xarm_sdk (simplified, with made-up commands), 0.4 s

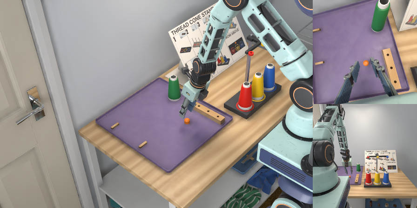R 532 9 74, 32 1 -95, 3 -100 0, 41. Base. Camera -394 1028 1287, 56 -52 -65, -72 -69 -7
arm.set_servo_cartesian([531.7, 8.7, 73.7, 179.9, -18.8, 1.7])
arm.set_gripper_position(255)
base.move(0.0, 0.0, 0.0)

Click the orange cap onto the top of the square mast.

arm.set_servo_cartesian([532.2, 8.7, 36.5, 179.8, -19.3, 1.7])
base.move(-0.1, -0.2, 0.0)
